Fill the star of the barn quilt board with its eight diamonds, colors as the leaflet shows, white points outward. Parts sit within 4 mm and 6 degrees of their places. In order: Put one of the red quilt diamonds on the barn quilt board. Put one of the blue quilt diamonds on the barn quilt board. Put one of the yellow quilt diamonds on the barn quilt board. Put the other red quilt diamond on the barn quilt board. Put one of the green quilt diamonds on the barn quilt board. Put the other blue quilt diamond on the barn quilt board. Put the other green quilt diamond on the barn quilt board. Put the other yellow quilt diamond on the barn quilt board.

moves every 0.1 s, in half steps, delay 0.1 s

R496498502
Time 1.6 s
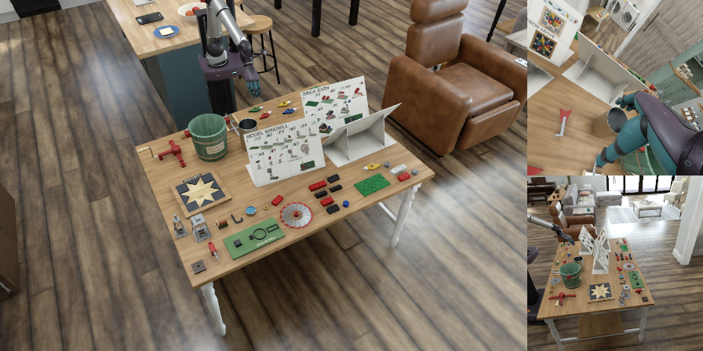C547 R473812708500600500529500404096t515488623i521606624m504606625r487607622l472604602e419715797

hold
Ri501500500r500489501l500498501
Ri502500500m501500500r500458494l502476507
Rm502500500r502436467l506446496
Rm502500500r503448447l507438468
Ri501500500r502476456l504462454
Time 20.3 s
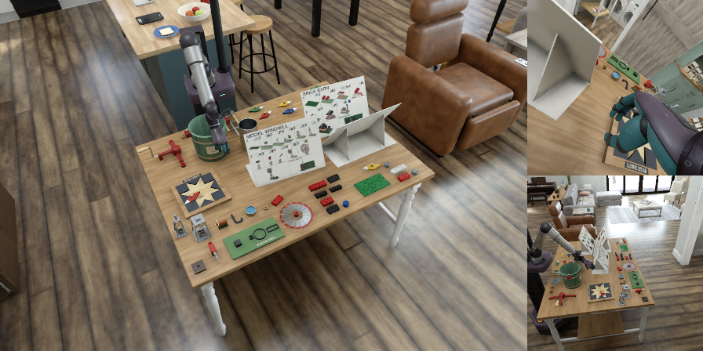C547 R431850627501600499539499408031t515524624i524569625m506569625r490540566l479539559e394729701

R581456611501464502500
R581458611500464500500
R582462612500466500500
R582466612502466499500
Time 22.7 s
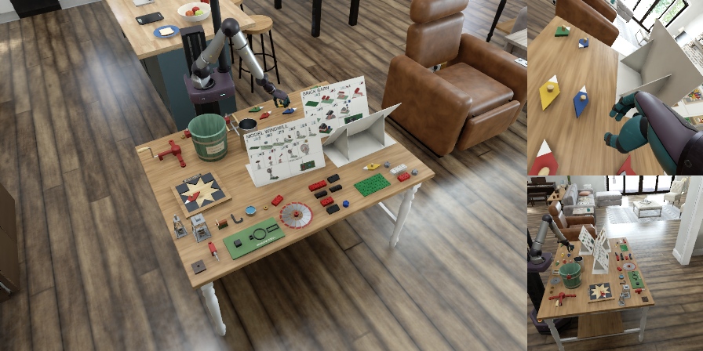C547 R511864738499600500600501507031t515524624i524569625m506569625r490540566l479539559e446733736

R555554584499470498500
R546548568500476500500
R531538549500484500500
R519528531
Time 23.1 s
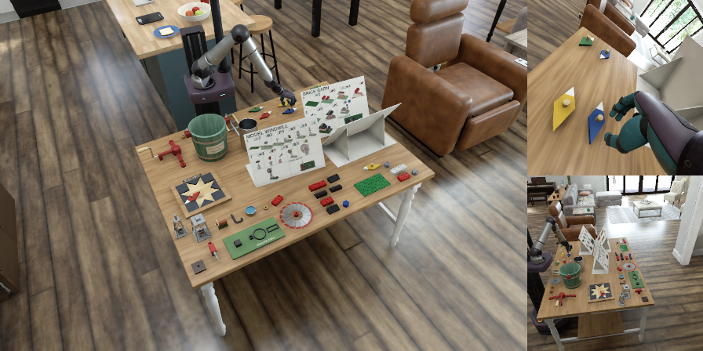C547 R522874753500600500597500525031t515524624i524569625m506569625r490540566l479539559e457743738

R507516517501496497500
hold
R498502501
R497500499500500500500
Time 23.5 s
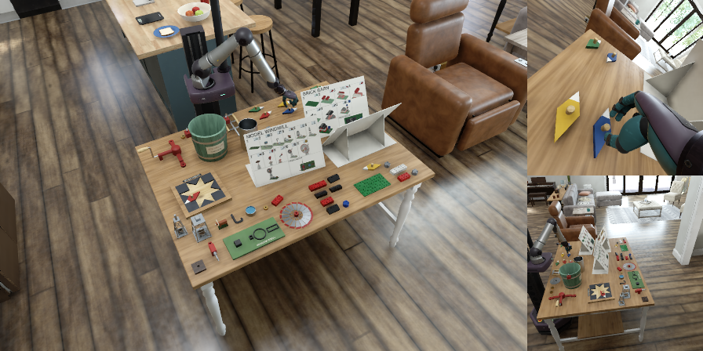C547 R524878757500600500596500529031t515524624i524569625m506569625r490540566l479539559e460747739

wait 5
R497498499
hold
hold
R496514502t500505500i500496500m500495500
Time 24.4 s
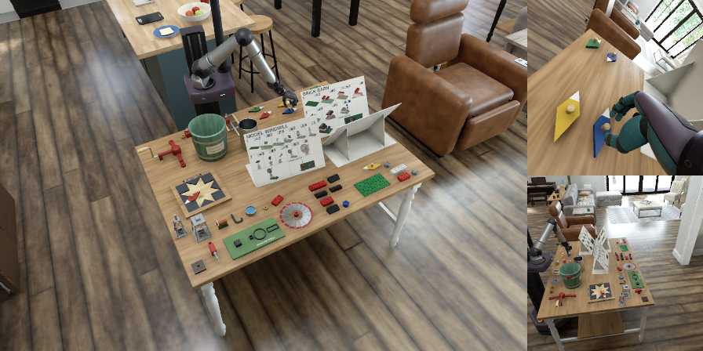C547 R524878757500600500596500529031t515524624i524569625m506569625r490540566l479539559e460747738

R496528502500498500500
R496538502t500505500i500496500m500495500
R496536500t500505500i500496500m500495500
R496528502t500504500i500496500m500495500
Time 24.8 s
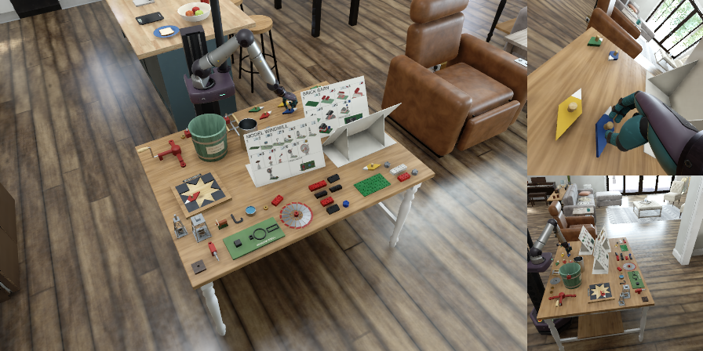C547 R524882757500600500596500530022t515528624i524565625m506564625r490540566l479539559e462750739

R498518501t500504500i500496500m500495500
Rt500505500i500496500m500495500
R497504499i500496500m500495500
Rt499506500i500496500m500495500
